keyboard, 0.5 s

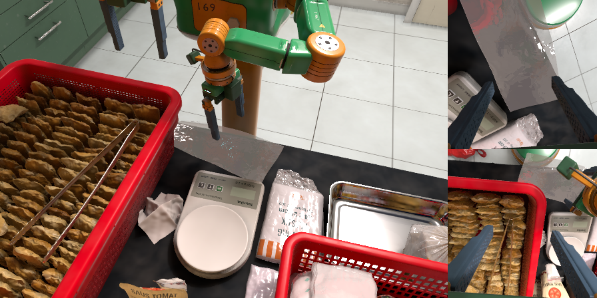R -159 366 555, 0 100 0, 95 0 -31, 80. L 5 581 567, 12 99 0, 64 -7 76, 80. Camera 680, -1 77 64, 100 1 0

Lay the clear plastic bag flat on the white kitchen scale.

L> a17 f7 w16 q9 j6
